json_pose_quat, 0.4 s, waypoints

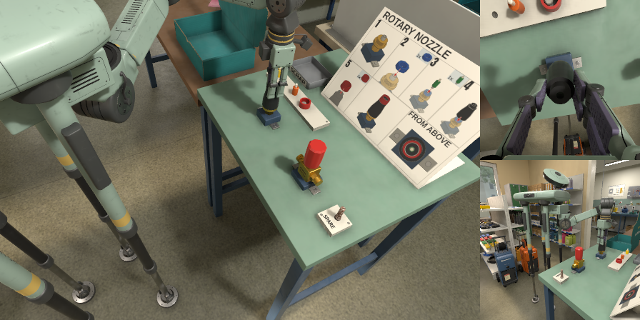R 606 -210 974, 1 0 -100, -53 -85 -1, 36. Base. Camera 22 -611 1543, 46 40 -79, 69 -72 4
{"arm": {"position": [0.606, -0.210, 0.974], "rotation": [0.003, -0.961, 0.277, -0.003], "gripper": 0.036}, "base": [0.000, 0.000, 0.000]}

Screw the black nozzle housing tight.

{"arm": {"rotation": [0.003, -0.749, 0.662, -0.003], "gripper": 0.027}}
